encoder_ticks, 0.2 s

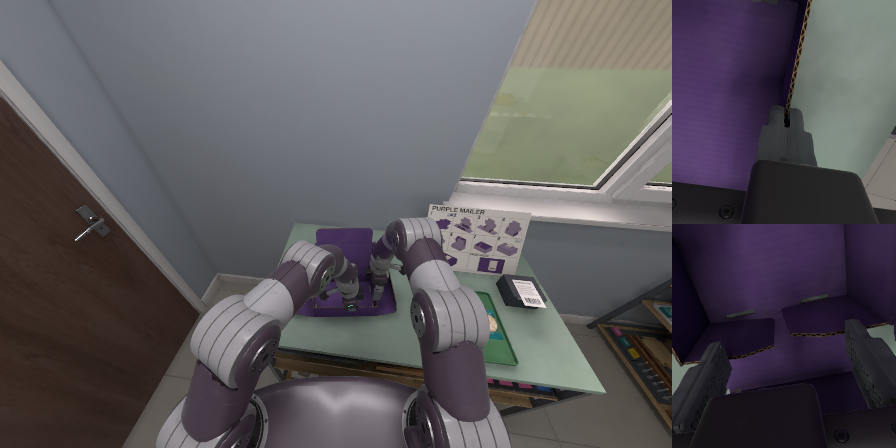R joints -3 50 25 77 0 27 -85, 506 -162 89, 3 0 -100, 100 -1 3, 94. L joints -32 40 47 64 16 25 -72, 420 -67 81, 1 -14 -99, -100 -1 0, 2. Torso joints 762. Base. Camera 21 -1 883, 73 -1 -68, -1 -100 0
2008,2619,2327,2928,2046,2350,1076,94,1685,2501,2579,2781,2228,2337,1231,2,762,0,0,2048

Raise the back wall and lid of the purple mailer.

2008,2638,2323,2914,2048,2363,1074,94,1686,2512,2580,2773,2237,2335,1221,0,760,0,0,2048
